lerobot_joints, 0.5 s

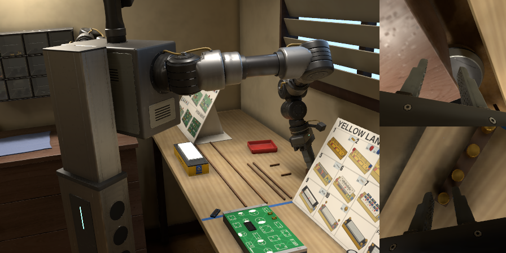R joints 97 50 -128 101 -71 -16 44, 478 -487 814, 4 -34 -94, -99 -12 0, 29. L joints 102 48 -118 137 -71 -8 8, 369 303 881, 0 0 -100, 21 -98 0, 47. Torso joints 715. Base. Camera -785 -954 1415, 74 60 -32, 61 -79 -6
{"right_j1.pos": 96.7, "right_j2.pos": 49.6, "right_j3.pos": -128.0, "right_j4.pos": 100.6, "right_j5.pos": -70.7, "right_j6.pos": -16.2, "right_j7.pos": 44.3, "right_grip.pos": 26, "left_j1.pos": 102.2, "left_j2.pos": 47.5, "left_j3.pos": -117.8, "left_j4.pos": 136.6, "left_j5.pos": -71.1, "left_j6.pos": -7.7, "left_j7.pos": 7.8, "left_grip.pos": 43, "t1.pos": 715.4, "forward.pos": 0.0, "left.pos": 0.0, "turn_left.pos": 0.0}

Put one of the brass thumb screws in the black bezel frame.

{"right_j1.pos": 96.6, "right_j2.pos": 49.7, "right_j3.pos": -128.0, "right_j4.pos": 100.7, "right_j5.pos": -70.6, "right_j6.pos": -16.3, "right_j7.pos": 44.3, "right_grip.pos": 2, "left_j1.pos": 102.2, "left_j2.pos": 47.5, "left_j3.pos": -117.8, "left_j4.pos": 136.6, "left_j5.pos": -71.1, "left_j6.pos": -7.7, "left_j7.pos": 7.7, "left_grip.pos": 43, "t1.pos": 715.4, "forward.pos": 0.1, "left.pos": 0.0, "turn_left.pos": 0.0}
